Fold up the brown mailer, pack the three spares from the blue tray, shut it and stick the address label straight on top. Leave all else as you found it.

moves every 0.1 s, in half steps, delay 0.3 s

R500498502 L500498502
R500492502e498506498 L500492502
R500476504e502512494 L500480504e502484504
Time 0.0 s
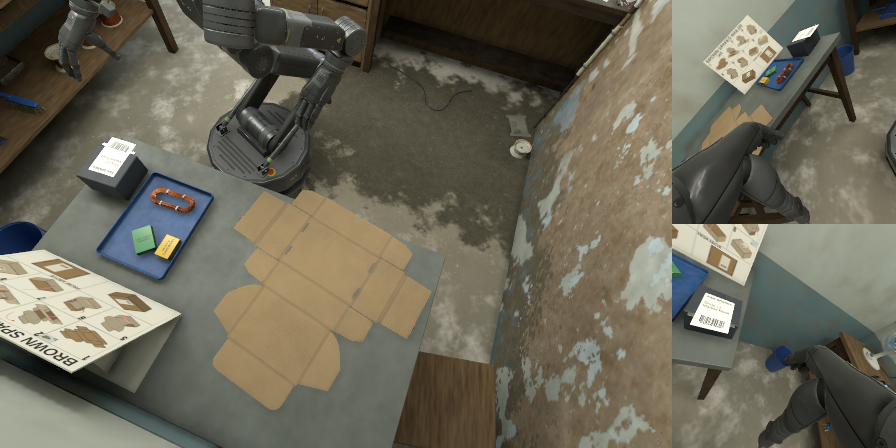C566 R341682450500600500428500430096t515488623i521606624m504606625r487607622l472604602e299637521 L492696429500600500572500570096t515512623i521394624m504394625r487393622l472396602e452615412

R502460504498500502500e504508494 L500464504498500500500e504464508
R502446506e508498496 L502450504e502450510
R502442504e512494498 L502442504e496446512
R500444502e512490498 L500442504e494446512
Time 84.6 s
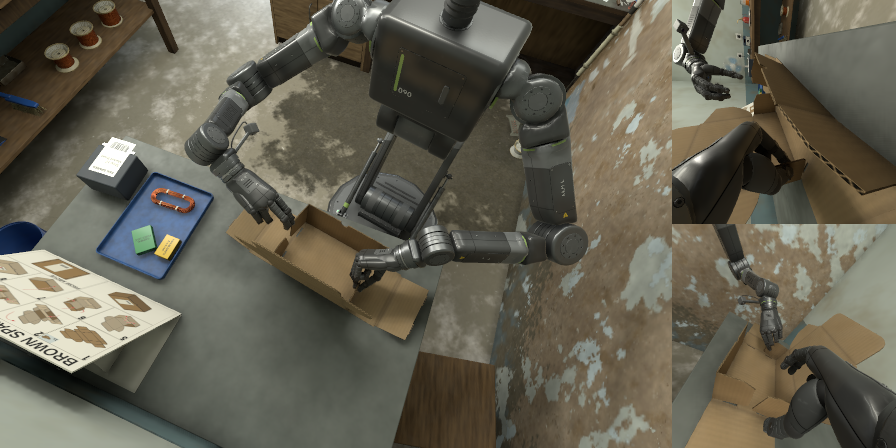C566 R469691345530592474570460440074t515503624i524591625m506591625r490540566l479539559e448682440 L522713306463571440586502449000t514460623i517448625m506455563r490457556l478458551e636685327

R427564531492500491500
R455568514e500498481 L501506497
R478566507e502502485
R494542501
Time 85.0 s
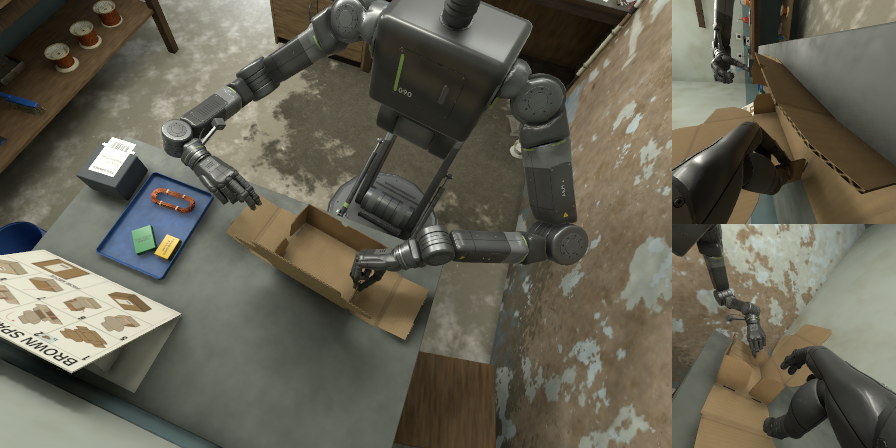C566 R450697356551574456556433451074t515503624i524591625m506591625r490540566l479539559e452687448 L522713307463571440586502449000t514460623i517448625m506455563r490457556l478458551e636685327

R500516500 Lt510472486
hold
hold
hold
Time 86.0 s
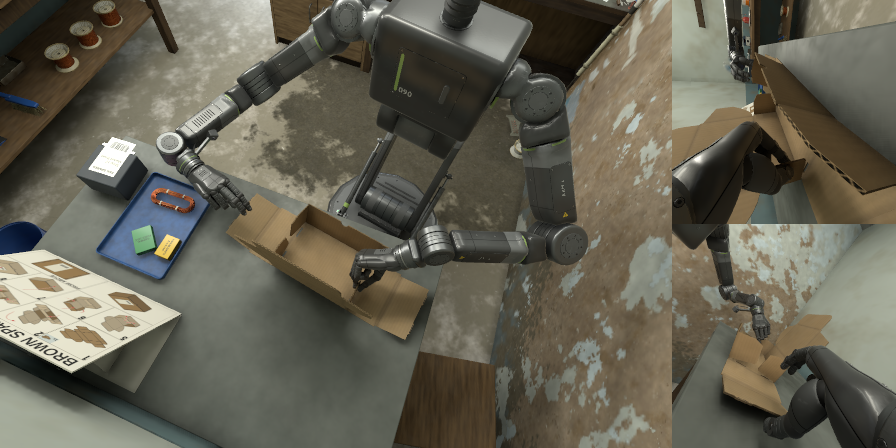C566 R443709358551574456555433451074t515503624i524591625m506591625r490540566l479539559e452688445 L522713307463571440586502449000t515460624i517448625m506455563r490457556l478458551e636685327

L502508499500500500500
L503510501497500502500
L503510501494500501500
L504510500496500500500
hold
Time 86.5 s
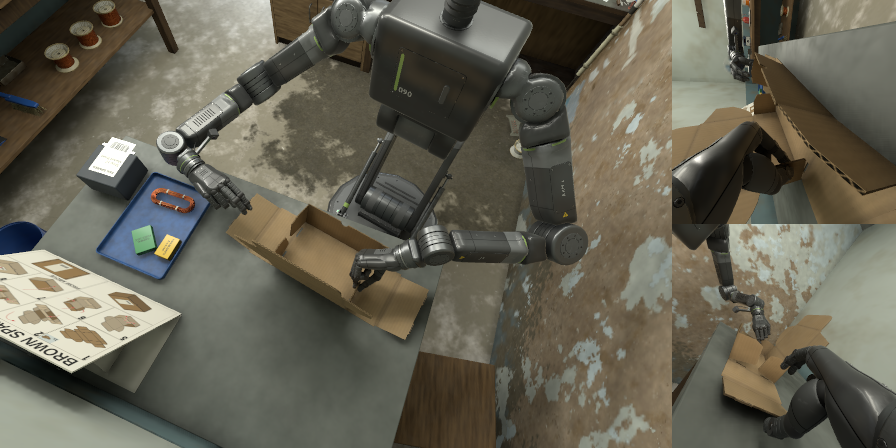C566 R443709358551574456555433451074t515503624i524591625m506591625r490540566l479539559e452688446 L522714307462571440586502449000t515460624i517448625m506455563r490457556l478458551e636685327

hold
hold
R503518493499498498500
R508534486
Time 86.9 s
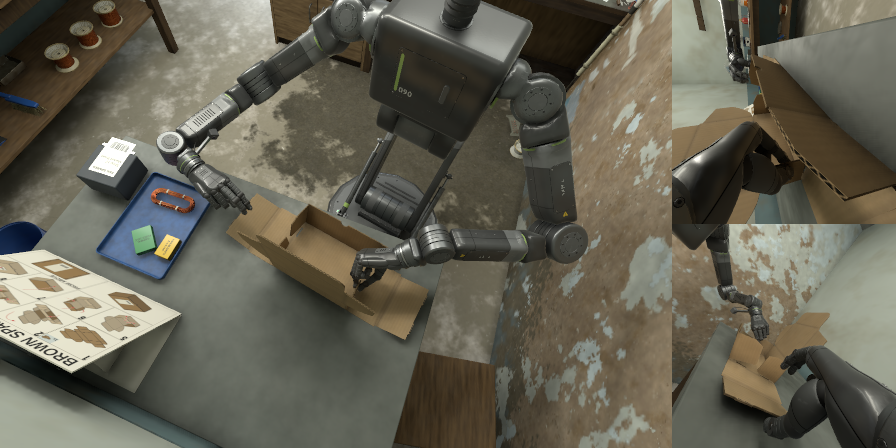C566 R443709358551574456555433451074t515503624i524591625m506591625r490540566l479539559e452688446 L522714307461568438586502448000t515460624i517448625m506455563r490457556l478458551e638686328

R526528477
R541508475
R542498476
R532488483
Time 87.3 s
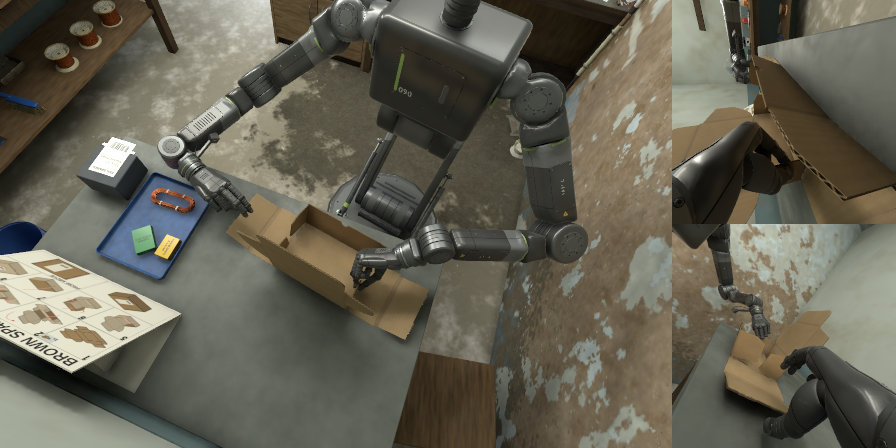C566 R444712357552573456555432452074t515503624i524591625m506591625r490540566l479539559e453689443 L522714307461568438586502448000t515460624i517448625m506455563r490457556l478458551e638686328

R525460487
R527428486
R538410478e488486507
R550410471e488486500
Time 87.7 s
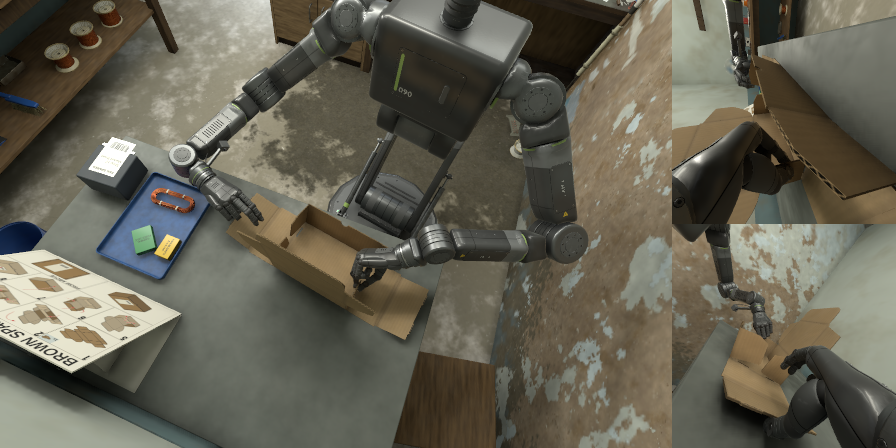C566 R451713352552573456555432452074t515502624i524591625m506591625r490540566l479539559e456691443 L522714307461568438586502448000t515460624i517448625m506455563r490457556l478458551e638686328

R566418462e495494489
R576432455499500498500e501500478
R585448452t501503501
R585466452
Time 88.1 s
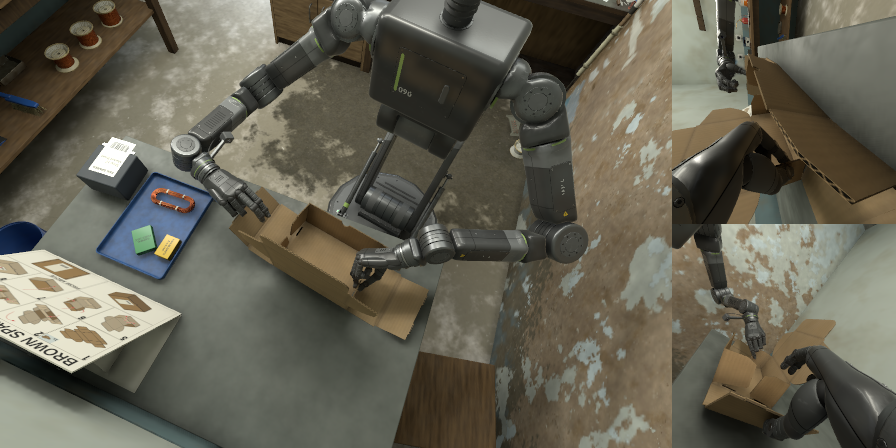C566 R458697348552574456556432452076t515501624i524591625m506591625r490540566l479539559e454689444 L522714307461568438586502448000t516460624i517448625m506455563r490457556l478458551e638686328

R576482455t501504501
R555494468t500501500i500497500m500497500
R506508499t500499500i500495500m500495501
R459516528m500495501
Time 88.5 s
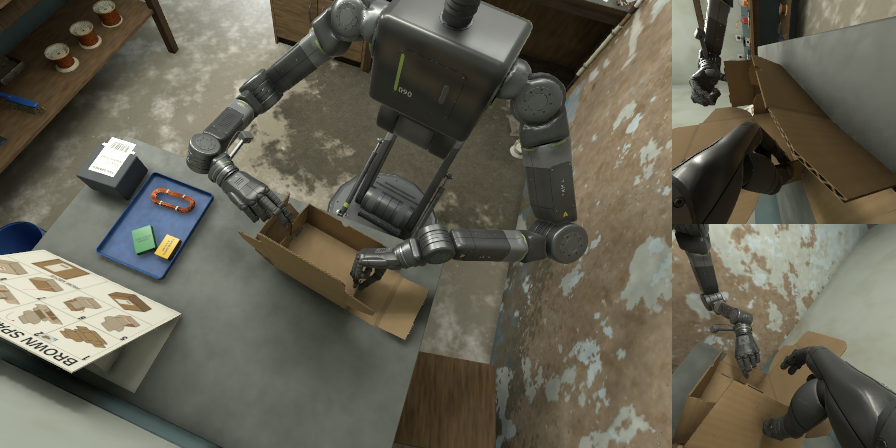C566 R474686338552573456555432452075t515501624i524591625m506591625r490540566l479539559e455690438 L522714307461568438586502448000t516460624i517448625m506455563r490457556l478458551e638686328

R427522545i500495500m500495500
R420522552499500498500i500495500m500495500
R422514560494496494500t500499500i500495500m500495500e489490535
R426508567491492489500t500503500i500499500m500499500e490490530
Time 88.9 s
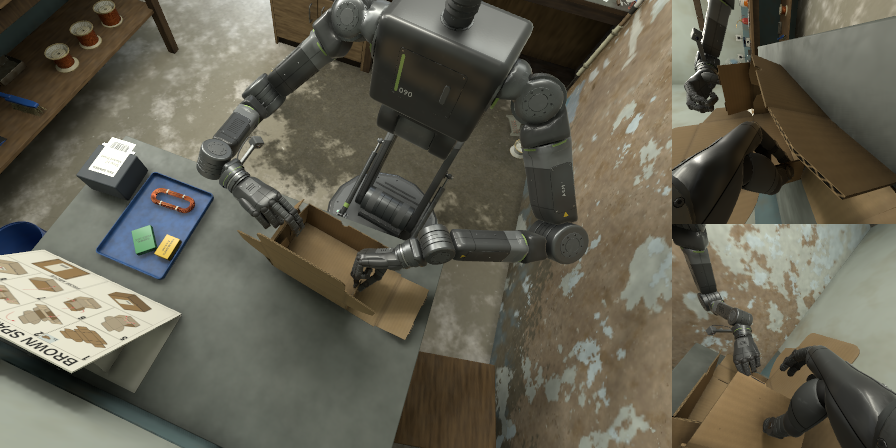C566 R477687337552573456555432452070t515502625i524587625m506587626r490540566l479539559e456691438 L522714307461568438586502448000t516460624i517448625m506455563r490457556l478458551e638686328

R427504569489490486500t500511500i500497500m500497499r500500499l500500499e492490521
R426508567489490486500t500512500i500496500m500496499r500500497l500500498e493492511
R427520557490494487500t500500499i500499500m500499500r500500501l500500501e492492503
R434534546492496491500t500501500
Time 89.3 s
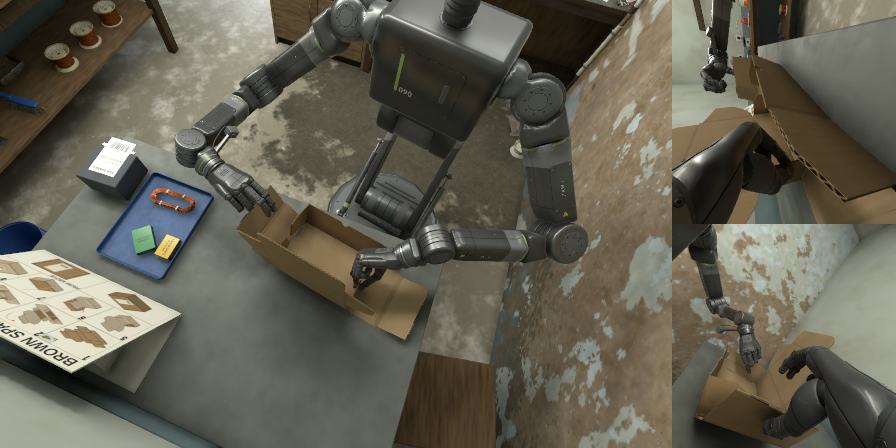C566 R461690349556569454553428456066t515501625i524582625m506582625r490540566l479539559e454689445 L522714307461568438586502448000t516460624i517448625m506455563r490457556l478458551e638686328

R454548529495498492500t500504500i500499500m500500501r500500502
R480552513496500493500t501519499i499492499m500493499r500500498l501500498
R497536502498500497500t500501500i500501500m500501500r500499500l501500500
R500514500t500498500i500503500r500500501 Lt508472486i506528484
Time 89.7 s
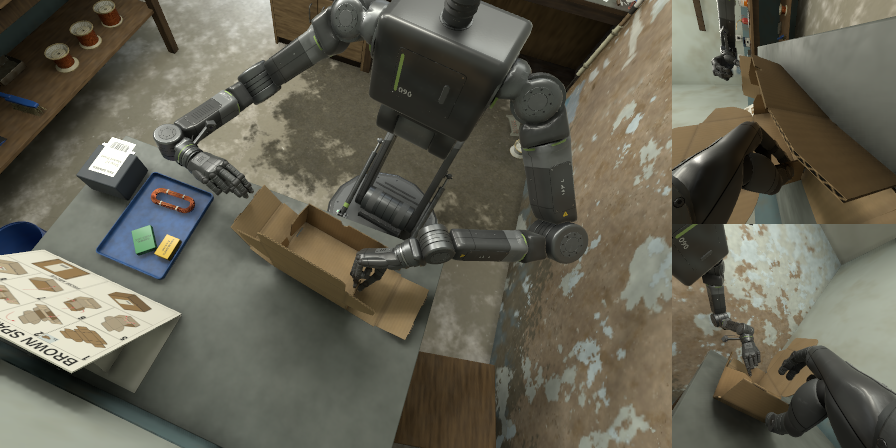C566 R447694361564560452548420464057t515508624i524580625m506580625r490540566l478539559e452688446 L522714307461568438586502448000t516460624i517448625m506455563r490457556l478458551e638686328

Rr500500501l500500501
hold
hold
R508508495499500498500t500502500
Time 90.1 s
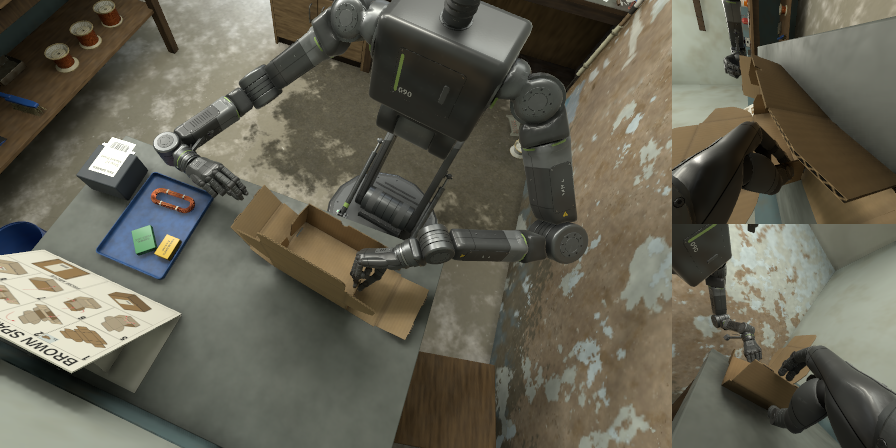C566 R444702363566557451545418466049t515515624i524579625m506579625r490540566l479539559e454689443 L522714307461568438586502448000t515460624i517448625m506455563r490457556l478458551e638686328

R515520490t500509499i500496500m500496499r500500499l500500499
R520528487499500498500t500503500i500498500m500498500r500501500l501500500
R520524487499500498500t500505500i500497500m500497500r500501500
R528510485497500495500t500498500i500499500r500500501l500500501
R537492480496500493500t500496500i500501500m500501500
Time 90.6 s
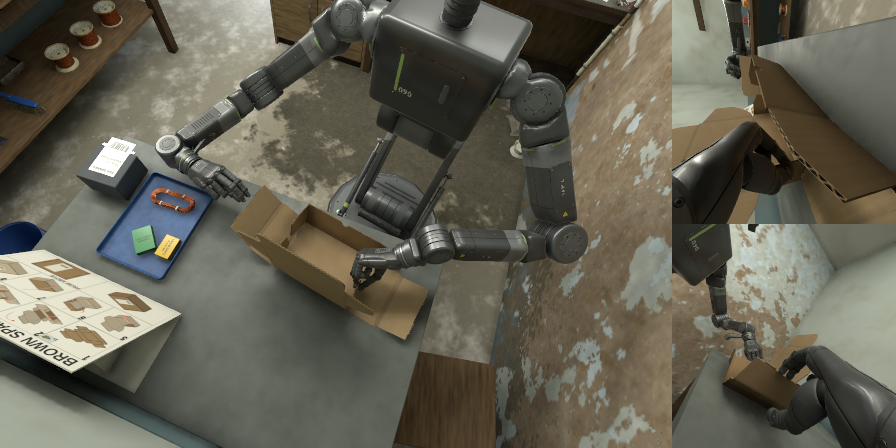C566 R445704362566556451545417466049t515516624i524580625m506580625r490540566l479539559e454690442 L522714307461568438586502448000t515460624i517448625m506455563r490457556l478458551e638686328

R545472474
R550460471t500496500i500502500m500503500e509510511
R555458471i500502500m500503500e507508512
R557460467499500503500t500498500
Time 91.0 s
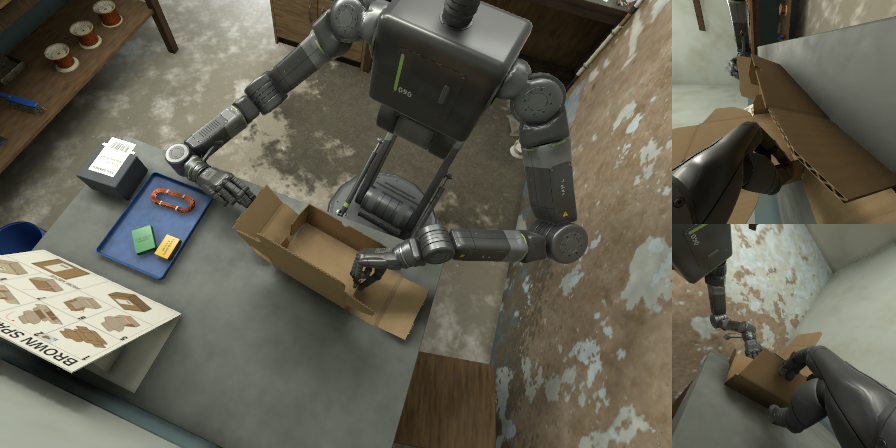C566 R451706358568553450542415468045t515517624i524577625m506578625r490540566l479539560e458693441 L522714307461568438586502448000t515460624i517448625m506455563r490457556l478458551e638686328

R563468465503500505500
R564474463505500508500
R567482461513500518500i500502500m500499500
R567490461520500528500t500497500i500505500m500502500
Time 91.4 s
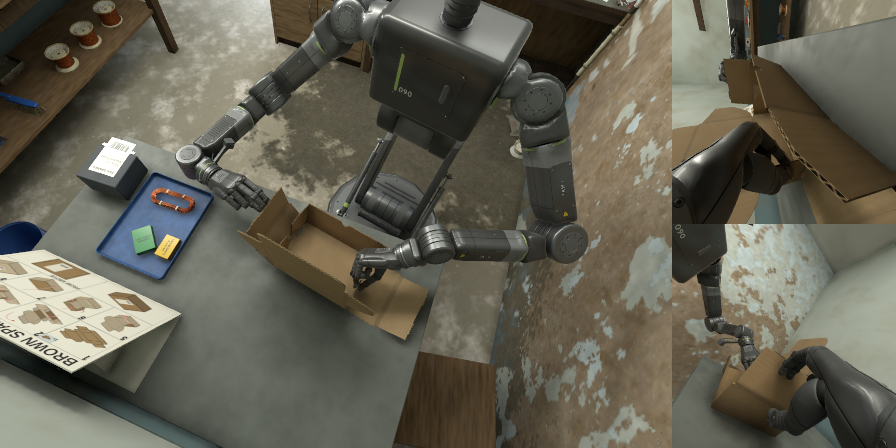C566 R461699352568553450543415468051t515514624i524579625m506581625r490540566l478539560e459695443 L522714307461568438586502448000t515460624i517448625m506455563r490457556l478458551e638686328

R563504465528500537500i500506500
R555520471531500542500t500504500i500498500m500497500
R540534477532500544500e468464480
R527542486532500544500t500506500m500495500
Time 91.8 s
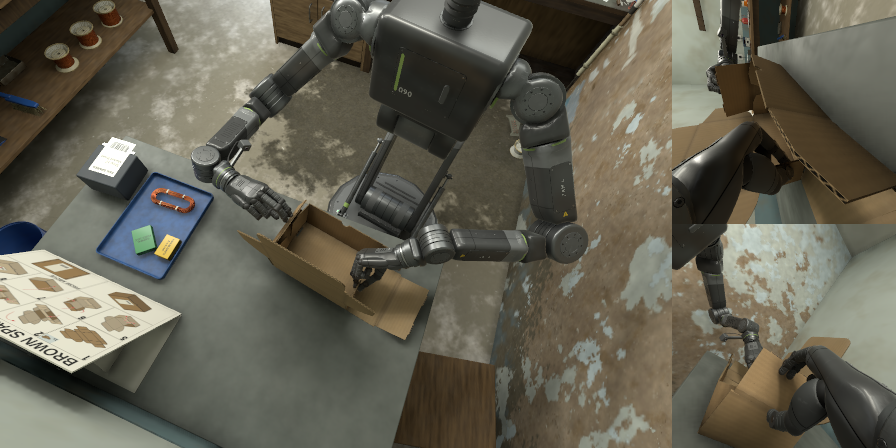C566 R475696344561566455553424461053t515513624i523580625m506581625r490540566l478539560e459695441 L522714307461568438586502448000t515460624i517448625m506455563r490457556l478458551e638686328

R514542492532500544500i500495500m500496500
R507532496528500537500t500504500i500498500m500497500r500500499l500500499
R494516499504498507500t500506500i500498500m500497501r500500498l501500498
R483508499481494469500t501508499i500497500m500496501r500500497l501500497
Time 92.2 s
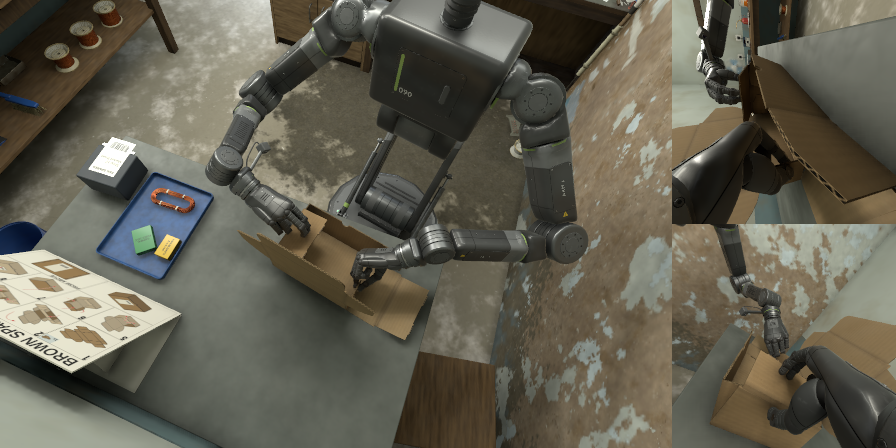C566 R482703340537589473571454447049t515516624i523579625m506580625r490540567l478539560e454688437 L522714307461568438586502448000t515460624i517448625m506455563r490457556l478458551e637687328

R476498503466494448500t501507499i500495500m500495501r500500497
R478486507460498443500t500505499l500501498
R481480512459500441500t500505499i500497499m499495499r500501498
R484482512460500443500t500505499i500497499m500496499
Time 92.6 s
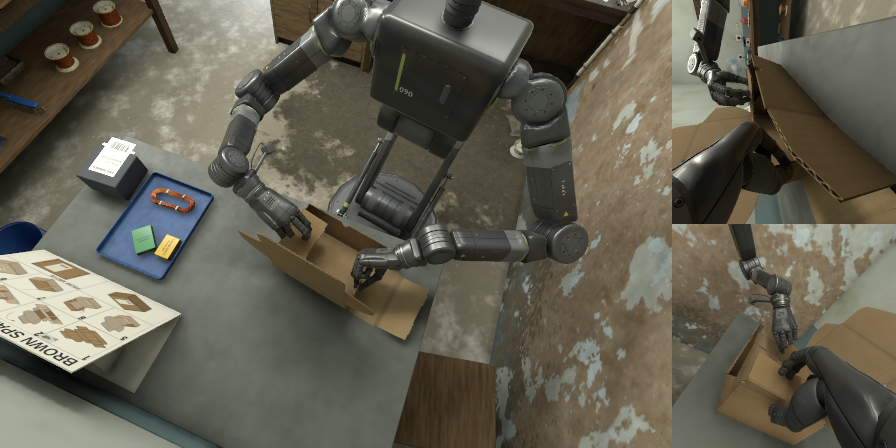C566 R482704340534591476574459448044t515520624i524578625m507580625r490540565l479539558e453687435 L522714307461568438586502448000t515460624i517448625m506455563r490457556l478458551e637687328

R488490507474502462500i500498500m500497500l500500499
R493496504i500498500m500498500
R497498502t500503500m500498500
R498502501499500498500t500503500i500498500m500498500
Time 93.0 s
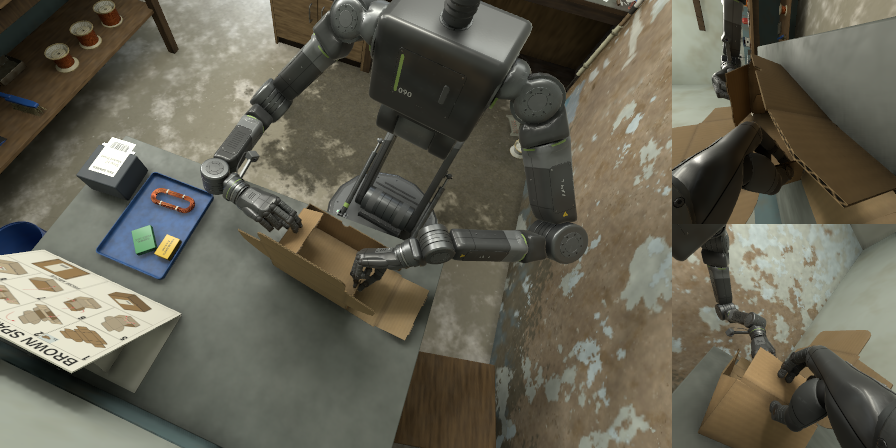C566 R479700341565561455550421465034t516524623i524573624m506573624r490541562l479540556e462697437 L522714307461568438586502448000t515460624i517448625m506455563r490457556l478458551e638687328

R498504501t500503500
R498502501t500503500i500498500m500498500l500500501
R498502501t500504500i500498500m500498500r500500501
R499502503501500502500i500498500m500498500
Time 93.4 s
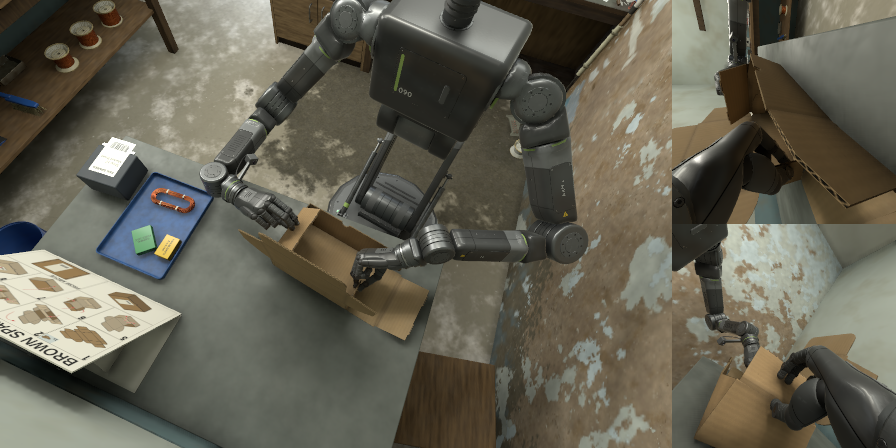C566 R478700341569555452545416468029t516527623i524571625m506571624r490541562l478540556e464699437 L522714307461568438586502448000t515460624i517448625m506455563r490457556l478458551e638686328

R504502500511500517500t500504499i500497500m500498500
R508502495520500532500t500504499i500497500m500498500l501500500
R512502493527500540500m500498500
R512504493526500538500i500497500r500500499
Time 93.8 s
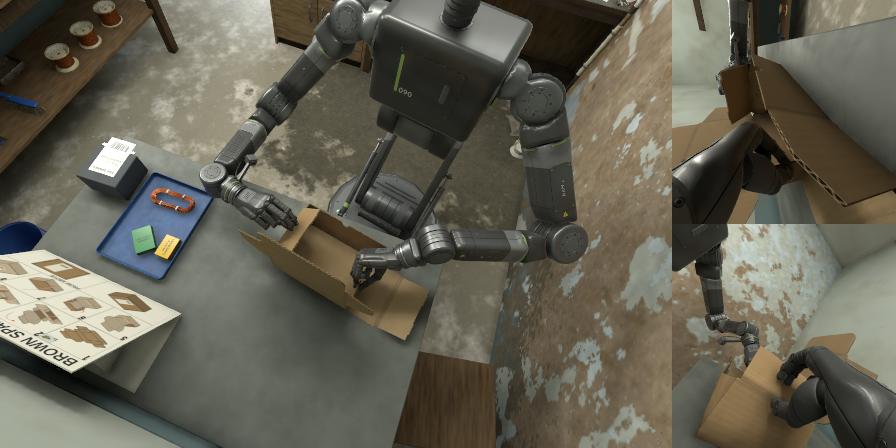C566 R477701341569555452545416469025t516529624i524569625m506568625r490541562l478540556e464699437 L522714307461568438586502448000t515460624i517448625m506455563r490457556l478458551e638687328

R507504496518500524500m500498500
Rl500500499e488486500
Rt500501500m500497499r500500499
Rt500502500i500498499r500501498l500500498
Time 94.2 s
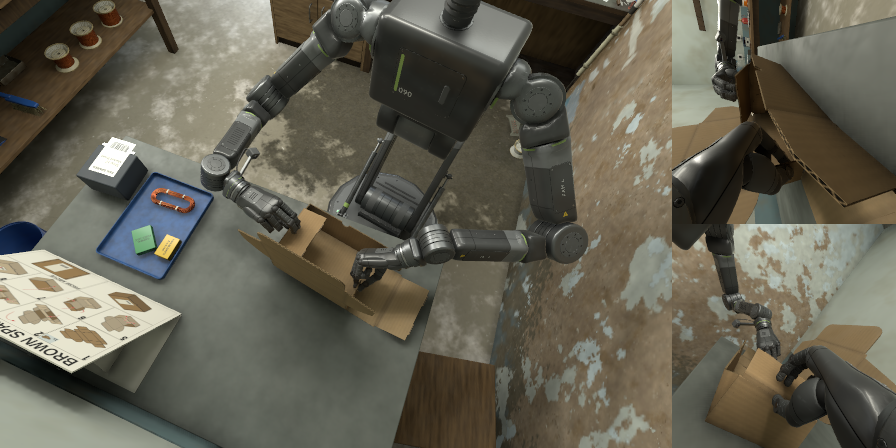C566 R479702341553576463563436456019t516533623i524567625m506567625r490541562l479540556e458693438 L522714307461568438586502448000t515460624i517448625m506455563r490457556l478458551e638686328

Rt500501500l500501498
Rt499499501i499500500m500499500 Lt504485495i503515494
Rt499498501l501500500 Lt501500500i500501500
Rt499497501i500501501r500499501l500499501 Lt500501500i499499500
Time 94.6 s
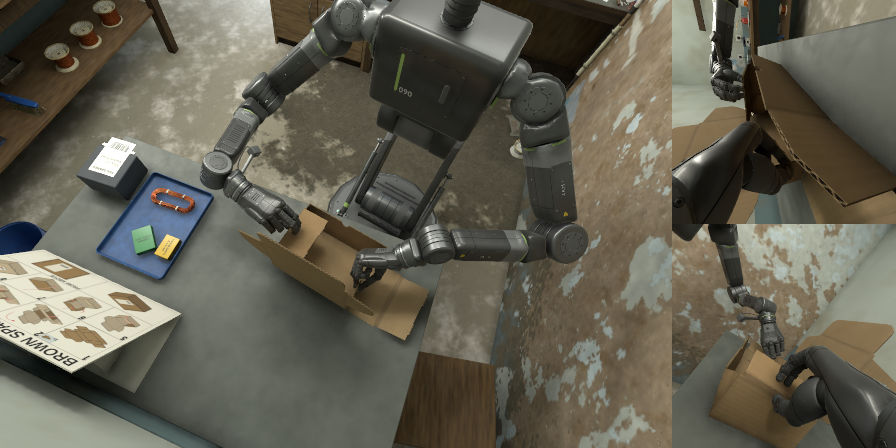C566 R479702341550580466565440454018t516533623i524565625m506567625r490541561l479540555e456691438 L522714307461568438586502448000t515460624i517448625m506455563r490457556l478458551e638686328

Rr500499502l500499502 Lt499502499i497499499
Lt500502499i499499499
Rt500498500r500500502l500500502 Lt500502500i499498500
Rt500496501i500501500m500500501r500500502 Lt501506501i499492500m500502503r500502504l501502502
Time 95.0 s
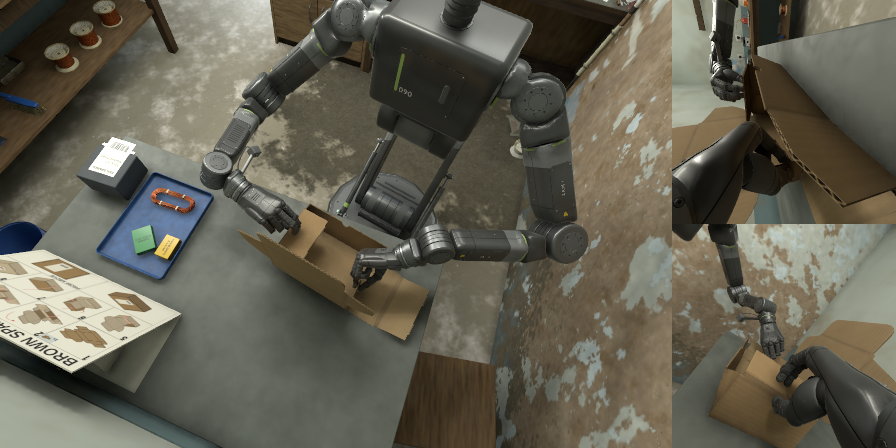C566 R479702341550580466565440454021t515531624i523566625m507567625r490541561l479540555e456691438 L522715307461568438586502448000t515462624i517446626m506455563r490457556l478458551e638686328

Rl500500502 Li499493500m500501503l501503503
Rt500498500r499500502 Lt500503500m500501507r500502507l500502505
Rl500500502 Lm500500505r500500504
Rr500500502 Lm500500503r500500504l500500502
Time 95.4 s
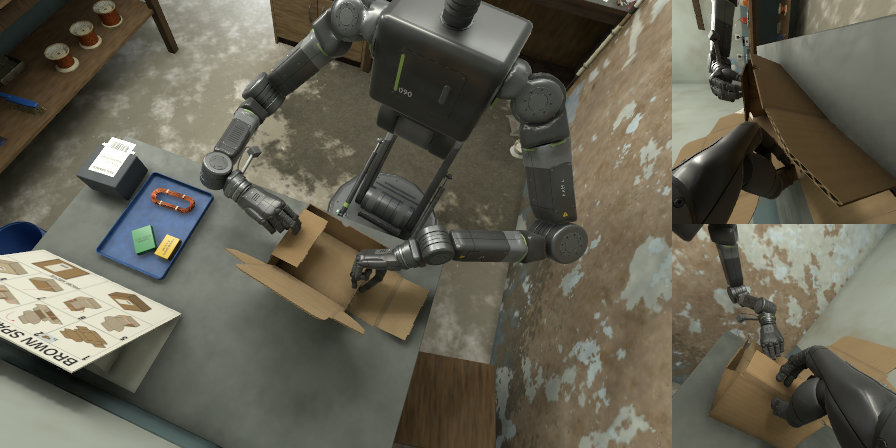C566 R479702341550580466565440454024t515528624i524567625m507567625r490541563l478540557e456691438 L522715307462569438586502448002t515466624i516442625m506456565r490458558l479460552e637686328

R500498500m499501501 Lm500500502l501500502
Rr500499501 Lm500500502r500500502
Rl501499501 Lm500500502r500500502l500500502
Lm500500502l500500502
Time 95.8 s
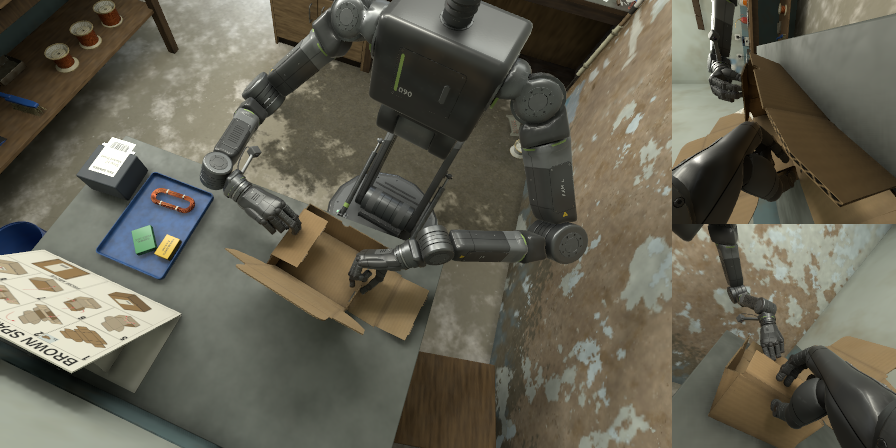C566 R479702341550580466565440454026t515526624i524567625m507567625r490541565l478540559e456691438 L522715307462569438586502449006t515468624i515439625m506456570r490459563l478461556e637686328

Lm500500502r500501501
R503500501 Lm500500502
L501498502
hold
Rm501500500 L503496501
L506492506t500505500i500495500
L516474523t500508500i500492500
Rm500499500 L522458536503496501500t500504500i499495500
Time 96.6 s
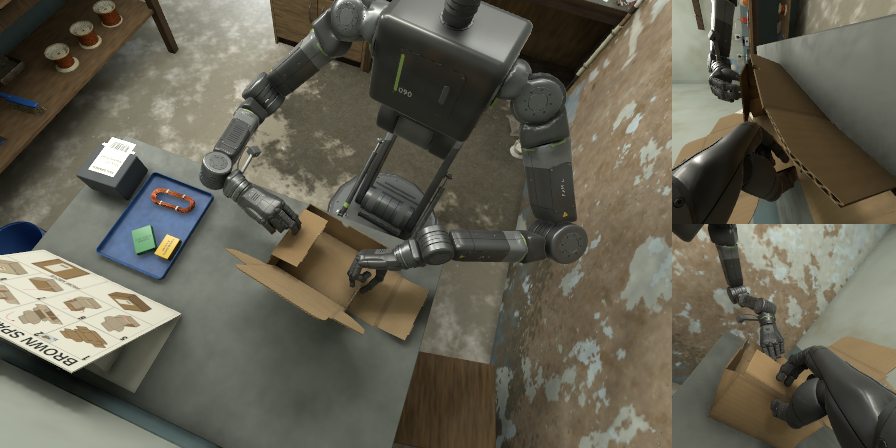C566 R479702341550580466565439454026t515526624i524567625m506568626r490540566l479539560e456691438 L522715307462569438586502449006t515468624i515439625m507457574r490460566l479461559e637686328

L517456534509482504500t500507500i499493500
L507464526518468506500t500511500i499490500
L500474514526456507500t500516500i500485500
L497482507530448507500i500488500
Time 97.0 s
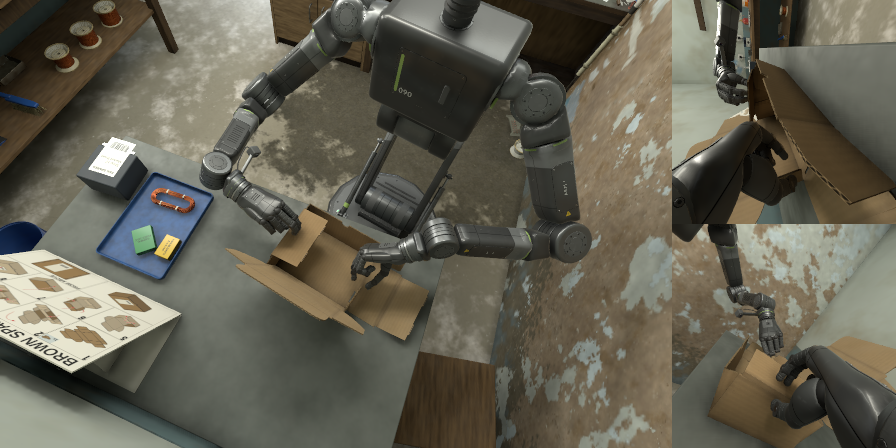C566 R478702340550580466565439454026t515526624i524567625m506568625r490540566l479539560e456691438 L525711310462569438586502449015t515474624i515432625m507456574r490460566l479461559e640686329

L495486503530444507500
L495486503531444509500
Rm500499500 L496486500531442509500
L496486500530444507500
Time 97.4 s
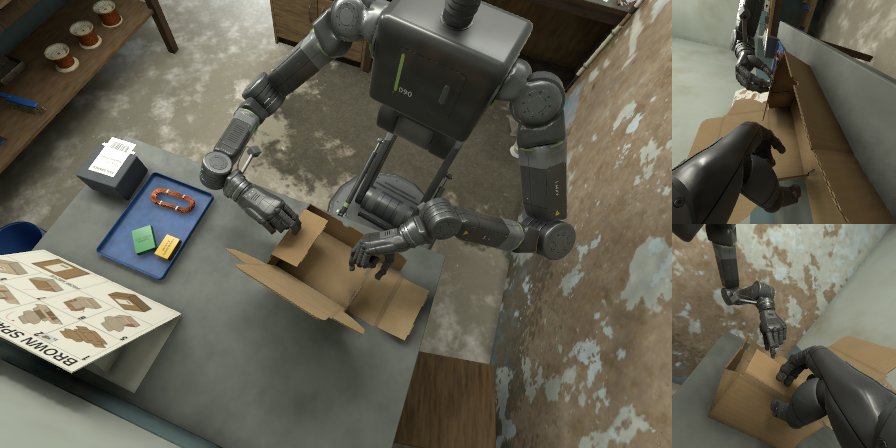C566 R479702341550580466565439454026t515526624i524567625m506568625r490540566l479539560e456691438 L526705314476578442596513477036t515488624i515418625m507456574r490460566l479461559e634694334

L496486500531444509500
L496486500531444509500
Rm500498499 L496486500533444508500
L496486500532444506500
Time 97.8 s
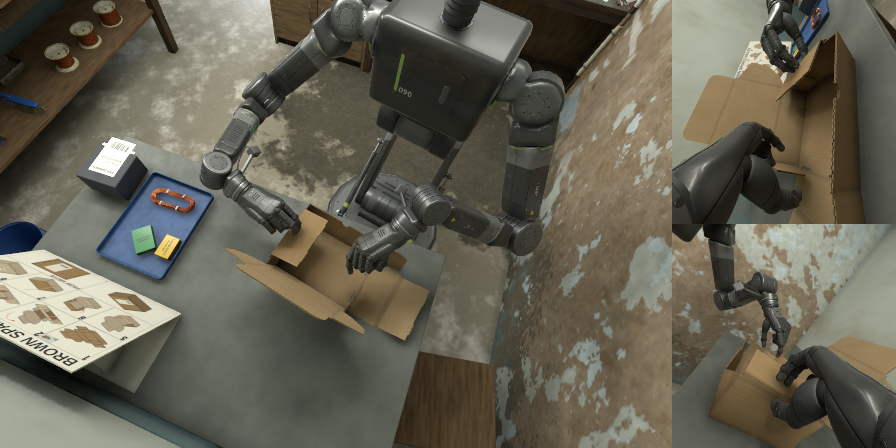C566 R479702341550580466565439454026t515526624i524567625m506568625r490540566l479539560e456691438 L525703315492589455596519520039t515490624i515416625m507456574r490460566l479461559e621702339

L497486499530444507500e436494500
L497486499530446507500e455476474
L499488498531444509500e467466459
L501488497529450508500e474468462
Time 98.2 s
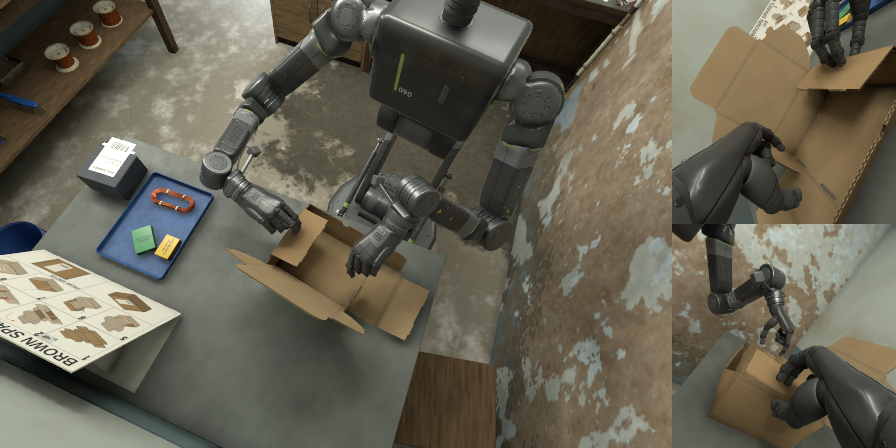C566 R479702341550580466565439455026t515526624i524567625m506568625r490540566l479539560e456691438 L525701315501597476579514560039t515490624i515416625m507456574r490460566l479461559e605706344

Rm500498500 L501492497517470504500e484480477
hold
Rm500498501
hold
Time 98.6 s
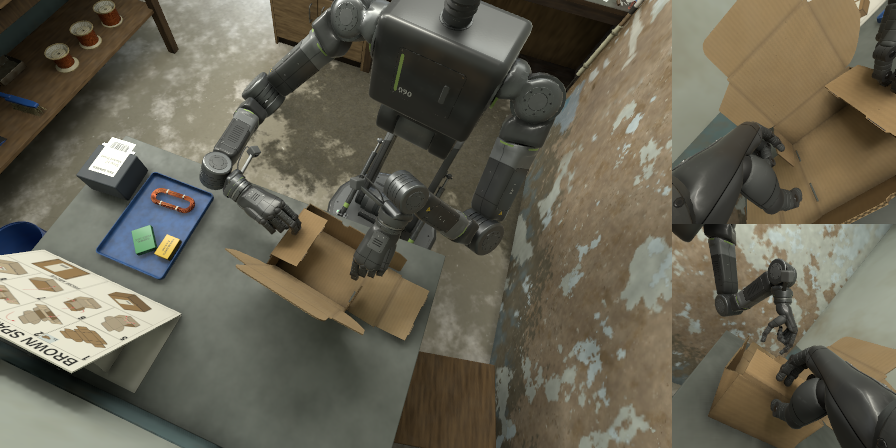C566 R479702341550579466565439455026t515526624i524567625m506568625r490540566l479539560e456691438 L524699316500600497549502587039t515490624i515416625m507456574r490460566l479461559e598700338

L503498501
hold
hold
L506496501
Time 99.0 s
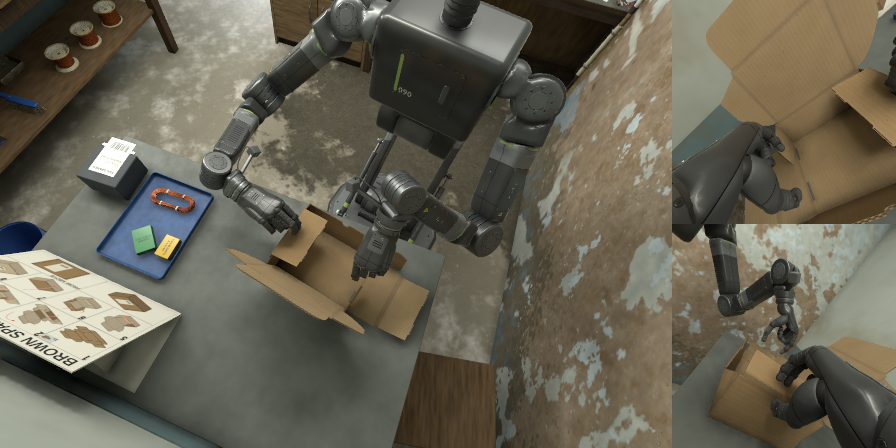C566 R478702341550579466565439455026t515526624i524567625m506567626r490540566l479539560e456691438 L524699316500600500546500589039t515490624i515416625m507456574r490460566l479461559e597699337

L507496500
L506496501
Rm501499499
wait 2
Rm500499500
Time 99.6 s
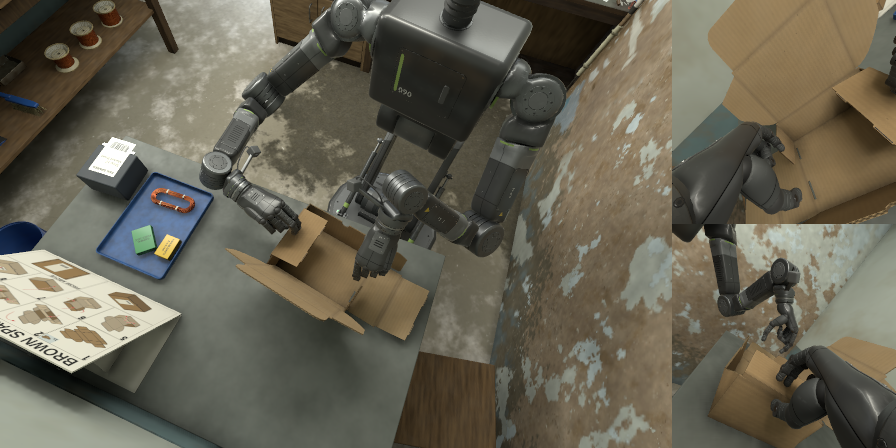C566 R478702341550579466565439455026t515526624i524567625m506567626r490540566l479539560e456691438 L525698316500600500546500589039t515490624i515416625m507456574r490460566l479461559e597699337

Lt500501501i500498500
Lt500509501i501488498m499498509r500500503l500500501
Rm499499500 Lt498524498i503476495m498480531r499497520l501502509
Lt499536489i505462485m497442539r495465546l498486536
Lt499533484i505467484m498420523r494423539l493446542
Lt501522484m500438503r496422518l490418516
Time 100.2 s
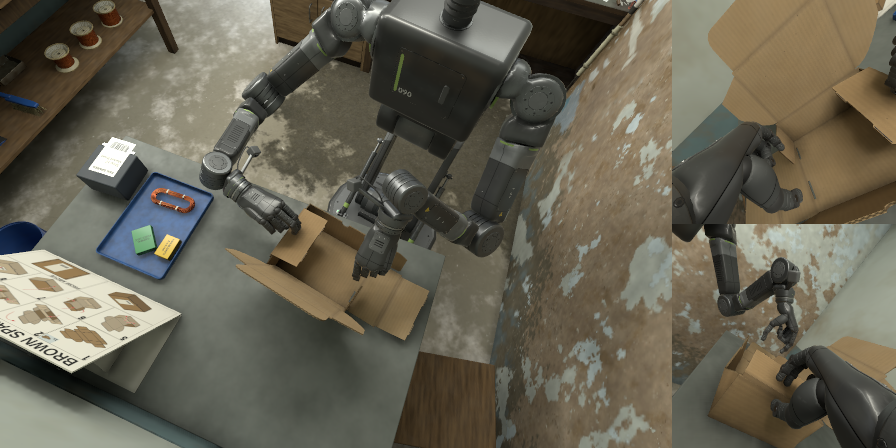C566 R478702341550579466565439454026t515526624i524567625m507567625r490540566l479539560e456691438 L524698316500600500546500589044t515493625i515412625m506456576r490460567l479461560e597699337

Lm501470494r501450496l492429487
Lt501504496m500488495r503484494l497464478
Lr502489494
L500504493503500501500t501499501m500498499r501494498l501499499
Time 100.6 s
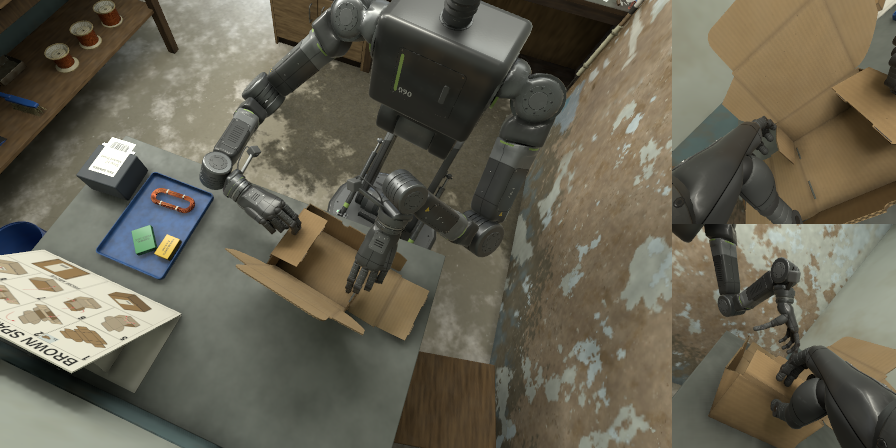C566 R479702341550579466565439455026t515526624i524567625m506567625r490540566l479539560e456691438 L524698316500600500546500589096t514532611i520373609m504381613r484393615l472411606e597699337

L495516480510500496500t500496502i500502501m500502501
R502500499 L490528473513500494500t500499500i500501501m500502501l501500500e503486482
Rm500499501 L494530483t500498501i500501501l501501501e513486480
L502526496t500493506i500504503m500502501l500501501e519498493
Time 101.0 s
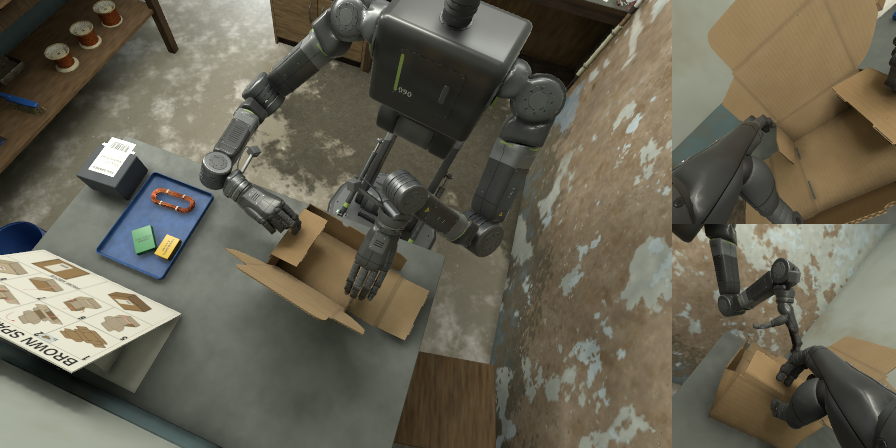C566 R479702341550579466565439455026t515526624i524567625m506567625r490540566l479539560e456691438 L524699316500600500546500589096t515536607i521371608m504370609r487372606l469376584e597699337

L508514509500500500500t500486509i500508504m500504501
L510504515t500486509i500508505m500505503
L511504517i500505503
L511504514t500511493i501494497m500502503
